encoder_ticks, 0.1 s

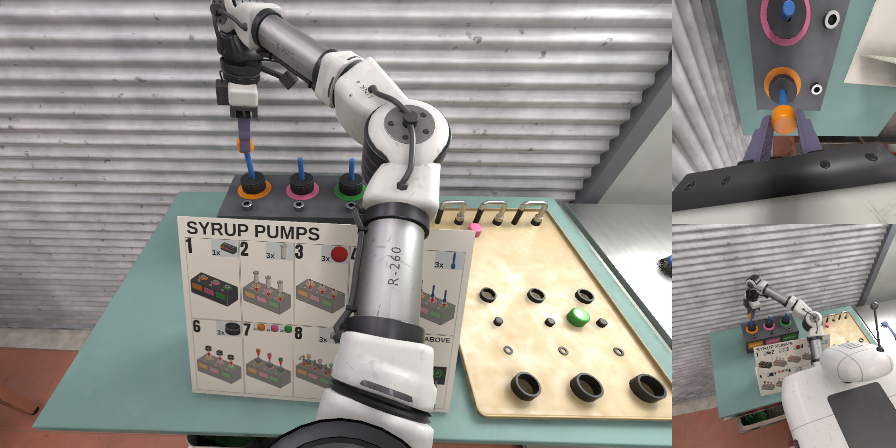R joints 18 110 -85 62 -66 98 123, 823 199 250, -4 15 -99, -96 -27 0, 30. Torso joints 671. Base. Camera 253 2 567, 72 1 -69, 2 -100 0
2249,3302,1079,2758,1296,3168,3453,30,671,0,0,2048

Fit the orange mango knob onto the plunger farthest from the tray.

2254,3293,1075,2772,1291,3155,3457,0,671,0,0,2048
